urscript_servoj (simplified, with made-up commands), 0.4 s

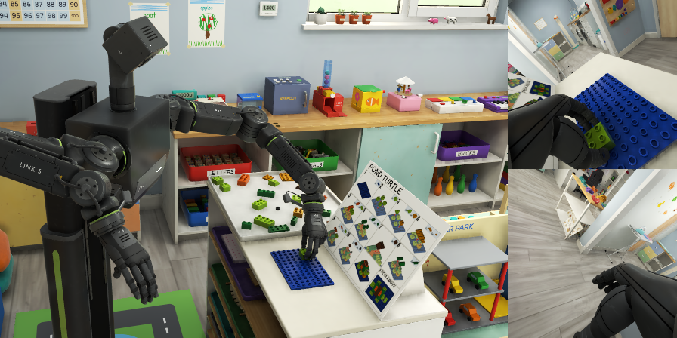R joints 56 139 -60 144 83 -44 46, 278 -442 272, -1 0 -100, 92 -39 -1, 81, tips 13 -10 103, 18 89 104, 3 90 105, -11 90 102, -24 88 86. L joints 75 46 -103 78 122 -39 -49, 540 177 26, -13 -8 -99, -47 88 -1, 30, tips 13 -18 104, 20 -61 105, 6 -61 105, -8 -36 47, -18 -35 42. Torso joints 687. Base. Camera 675 -1260 910, -19 90 -40, 97 23 5
right: servoj([0.9706, 2.4283, -1.0476, 2.5121, 1.4482, -0.7661, 0.8061])
right: rq_move(0)
right: set_thumb([0.013, -0.010, 0.103])
right: set_index([0.018, 0.089, 0.104])
right: set_middle([0.003, 0.090, 0.105])
right: set_ring([-0.011, 0.090, 0.102])
right: set_little([-0.024, 0.088, 0.086])
left: servoj([1.3100, 0.7996, -1.7966, 1.3655, 2.1266, -0.6817, -0.8529])
left: rq_move(159)
left: set_thumb([0.013, -0.018, 0.104])
left: set_index([0.020, -0.061, 0.105])
left: set_middle([0.006, -0.061, 0.105])
left: set_ring([-0.008, -0.036, 0.047])
left: set_little([-0.018, -0.035, 0.042])
set_torso([0.687])
set_base([0.000, 0.000, 0.0000])

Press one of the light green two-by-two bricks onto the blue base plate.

left: servoj([1.3090, 0.7994, -1.7961, 1.3651, 2.1270, -0.6814, -0.8540])
left: rq_move(106)
left: set_thumb([0.013, -0.009, 0.104])
left: set_index([0.020, -0.069, 0.105])
left: set_middle([0.006, -0.069, 0.105])
left: set_ring([-0.008, -0.035, 0.051])
left: set_little([-0.018, -0.034, 0.047])
set_base([0.000, 0.000, 0.0001])
